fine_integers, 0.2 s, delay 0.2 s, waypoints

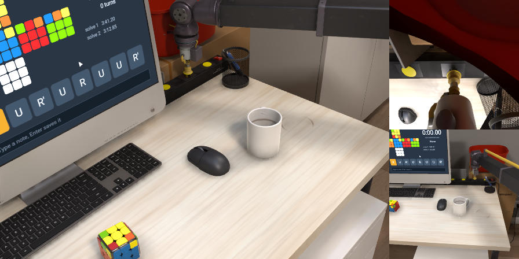R 897 395 48, 0 0 -100, 22 -98 0, 0. Camera 52 1211 698, 58 -57 -59, -72 -69 -5
89658,39474,4793,-31184,-3499,-59,0

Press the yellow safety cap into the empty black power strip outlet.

89457,39396,4474,-31212,-3496,-78,0
